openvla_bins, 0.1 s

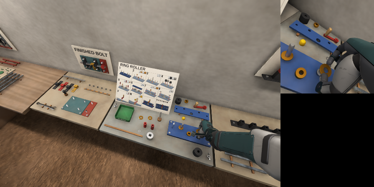R 341 223 722, -7 58 81, 47 -70 54, 14, tips 17 26 107, 18 66 109, 6 45 65. Base. Head 66 49. Camera 774, 0 -66 -76

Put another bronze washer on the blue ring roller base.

134 123 132 130 130 130 0 128 128 128 128 128 128 128 128 128 128 128 128 128 128
